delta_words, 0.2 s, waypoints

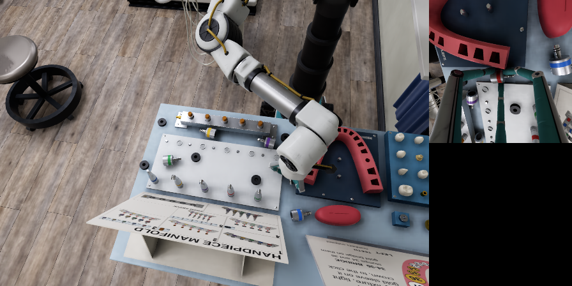R 170 854 319, 12 97 20, -69 22 -69, 27, tips 0 -21 198, 12 6 197, -20 13 199. Base. Camera 868, -7 89 45, 100 8 0

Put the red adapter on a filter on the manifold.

R left 1 up 6 near 1 tipaway 0 close 15t500509497i493500499m512487496 B500500500
